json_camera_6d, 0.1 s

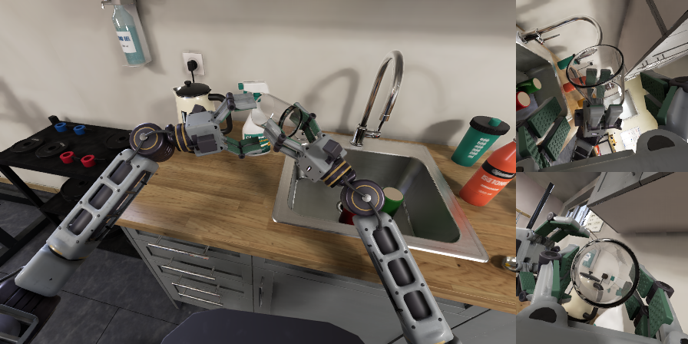R 58 -114 508, -66 -72 22, 73 -54 42, 72. L -5 -108 507, 98 -20 5, -10 -70 -71, 104. Camera 684, 0 -75 -66
{"right": {"position": [0.058, -0.114, 0.508], "rotation": [0.186, -0.434, -0.882, 0.729, -0.541, 0.420], "gripper": 0.072}, "left": {"position": [-0.005, -0.108, 0.507], "rotation": [-0.177, -0.690, 0.702, -0.104, -0.696, -0.711], "gripper": 0.104}}

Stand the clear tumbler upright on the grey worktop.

{"right": {"position": [0.059, -0.114, 0.507], "rotation": [0.187, -0.433, -0.882, 0.728, -0.541, 0.420], "gripper": 0.062}, "left": {"position": [0.018, -0.115, 0.506], "rotation": [-0.178, -0.690, 0.701, -0.103, -0.696, -0.711], "gripper": 0.104}}
